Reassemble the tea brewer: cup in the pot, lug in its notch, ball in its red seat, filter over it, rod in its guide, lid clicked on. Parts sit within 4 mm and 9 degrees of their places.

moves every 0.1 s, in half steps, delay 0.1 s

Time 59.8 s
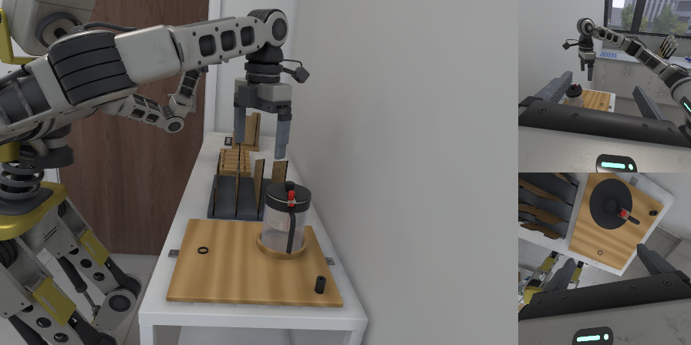C520 R505548403504600503566500425110e449513358 L465511471522507403404516479110e424569549

R500500500
hold
hold
hold
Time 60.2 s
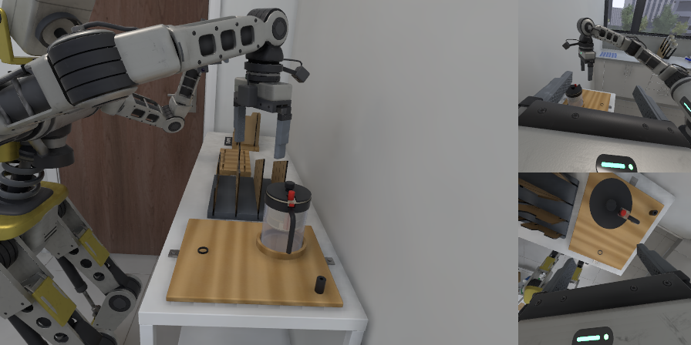C520 R505548403504600503566500425110e449513358 L465511471522507403404516479110e424569549

hold
hold
hold
hold
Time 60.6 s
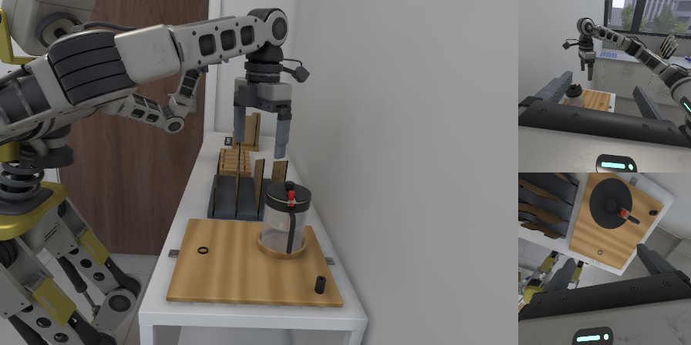C520 R505548403504600503566500425110e449513358 L465511471522507403404516479110e424569549

done
